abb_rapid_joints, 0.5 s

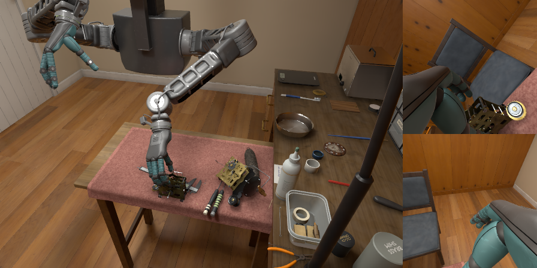R joints 110 15 -76 78 -110 94 -77, 612 22 1089, 16 42 -89, 83 -54 -11, 96, tips 15 -12 123, 21 106 124, 4 106 125, -13 107 122. L joints -62 141 46 99 51 -55 70, 659 277 800, 17 37 -92, -99 6 -16, 63, tips 15 -8 124, 21 -86 126, 4 -86 126, -12 -87 122. Torso joints 298. Camera 1176 514 1388, -77 -18 -61, -23 97 0
T_ROB_R: MoveAbsJ [109.8,15.1,-75.7,78.0,-109.9,93.9,-76.8], vmax, fine, tool0;
T_ROB_R: g_MoveTo 96.0;
T_ROB_R: Set_thumb [14.9,-12.0,123.1];
T_ROB_R: Set_index [21.1,105.6,124.2];
T_ROB_R: Set_middle [3.9,106.3,125.3];
T_ROB_R: Set_ring [-12.6,106.7,121.6];
T_ROB_L: MoveAbsJ [-61.6,140.8,45.6,99.0,50.9,-55.4,69.7], vmax, fine, tool0;
T_ROB_L: g_MoveTo 63.1;
T_ROB_L: Set_thumb [14.6,-7.9,124.5];
T_ROB_L: Set_index [21.0,-85.9,125.6];
T_ROB_L: Set_middle [4.1,-86.0,125.6];
T_ROB_L: Set_ring [-12.5,-86.9,121.6];
Set_torso [297.7];

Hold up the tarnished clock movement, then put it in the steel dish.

T_ROB_L: MoveAbsJ [-64.0,141.2,44.8,97.9,48.2,-54.1,71.9], vmax, fine, tool0;
T_ROB_L: g_MoveTo 63.3;
T_ROB_L: Set_thumb [14.7,-7.5,124.5];
T_ROB_L: Set_index [20.9,-86.4,125.8];
T_ROB_L: Set_middle [4.1,-85.9,125.6];
T_ROB_L: Set_ring [-12.5,-87.5,121.6];
